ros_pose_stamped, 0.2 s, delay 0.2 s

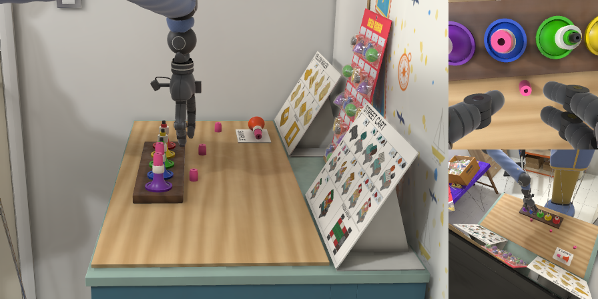R 688 -267 147, 3 6 -100, 33 94 6, 41, tips 0 -32 176, 15 31 178, -15 31 178. Base. Camera 316 -2031 695, 25 92 -31, 96 -26 1
pose: {position: {x: 0.6876, y: -0.2671, z: 0.1470}, orientation: {x: 0.170, y: 0.985, z: 0.032, w: 0.007}}
gripper: {position: 0.0410}
thumb: {thumb_x: 0.0000, thumb_y: -0.0324, thumb_z: 0.1763}
index: {index_x: 0.0152, index_y: 0.0312, index_z: 0.1779}
middle: {middle_x: -0.0152, middle_y: 0.0310, middle_z: 0.1785}
base: {forward: 0.0000, left: 0.0000, turn_left: 0.000}

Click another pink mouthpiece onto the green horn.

pose: {position: {x: 0.7134, y: -0.2658, z: 0.0845}, orientation: {x: 0.195, y: 0.980, z: 0.025, w: 0.006}}
gripper: {position: 0.0413}
thumb: {thumb_x: 0.0000, thumb_y: -0.0326, thumb_z: 0.1763}
index: {index_x: 0.0152, index_y: 0.0316, index_z: 0.1774}
middle: {middle_x: -0.0152, middle_y: 0.0309, middle_z: 0.1785}
